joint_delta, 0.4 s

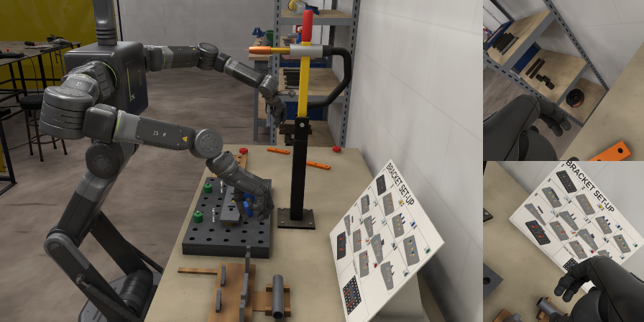R joints 104 78 -121 98 69 -37 27, 489 -455 149, 5 -6 -100, 100 7 4, 21, tips 15 29 125, 24 65 125, 6 64 125, -10 40 66, -22 39 60. L joints 87 48 -109 68 56 -72 101, 573 469 101, 0 2 -100, -38 -92 -2, 36, tips 15 -21 124, 24 -72 126, 6 -72 125, -10 -40 66, -21 -39 60. Torso joints 380. Base. Camera 519 -1345 670, -6 92 -39, 100 7 0

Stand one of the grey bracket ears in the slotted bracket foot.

R493500504493535484524500t500500499i500500500m500500500r500499499l500500500 L500500500500500500500499t500500501i500500500m500500500r500500500l500500500 B500500500
